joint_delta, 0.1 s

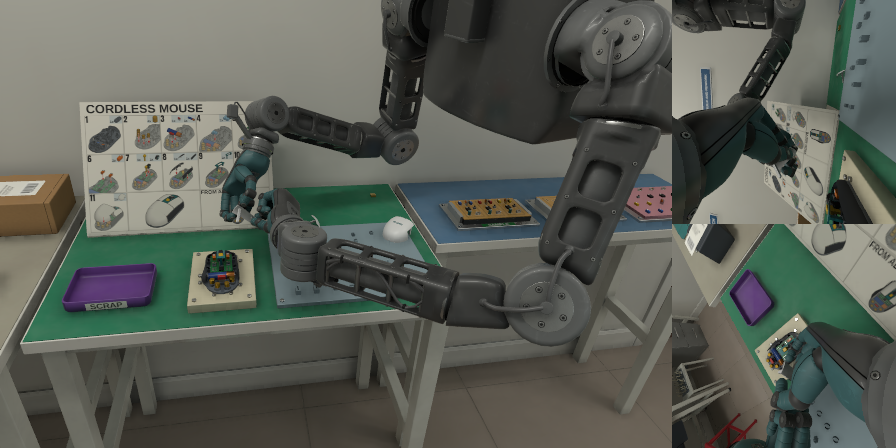R joints -13 13 3 125 39 -80 93, 439 -170 127, 24 90 -36, 43 -44 -79, 18, tips 17 24 107, 17 70 108, 6 43 75, -10 41 66. L joints 22 18 -56 91 111 -41 -136, 404 -161 116, 42 -79 -45, 65 61 -45, 0, tips 15 -40 125, 16 -53 126, 6 -44 70, -10 -41 62. Torso joints 424. Base. Camera 651 636 587, -40 -77 -50, -90 44 5

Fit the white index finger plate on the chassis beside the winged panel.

R500500500500500500500499t500502500i500498500m500500500r500500500 Lt500493498i500504498m500500501r500500500 B500500500
